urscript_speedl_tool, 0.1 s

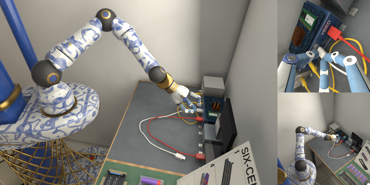R 243 609 648, 72 68 -15, -66 73 17, 10, tips 0 -21 147, 7 5 143, -7 5 143. Base. Camera 651, -2 62 79, 100 4 0

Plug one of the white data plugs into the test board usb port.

speedl(in_tool([0.000, 0.027, -0.016, 0.00, 0.00, 0.00]), a=5)
rq_move(247)
set_thumb([0.000, 0.000, 0.000])
set_index([0.000, 0.000, 0.000])
set_middle([0.000, 0.000, 0.000])
set_base([0.000, 0.000, 0.00])
